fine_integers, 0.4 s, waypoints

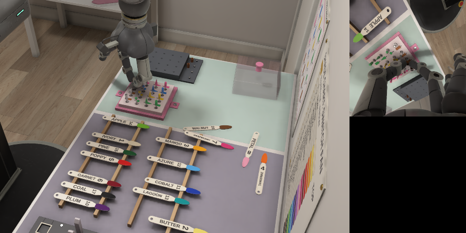R 476 86 61, -7 5 -100, -78 62 8, 5, tips 0 -15 176, 30 116 164, 0 13 178, -30 116 164. Base. Camera 799 -741 739, -18 71 -68, 96 26 3
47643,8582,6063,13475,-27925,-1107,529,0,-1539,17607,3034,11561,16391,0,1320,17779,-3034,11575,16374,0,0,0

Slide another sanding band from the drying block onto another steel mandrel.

47673,8602,5672,13484,-27939,-1101,0,0,-1355,17533,3034,11593,16373,0,1080,17684,-3034,11584,16365,2,0,0
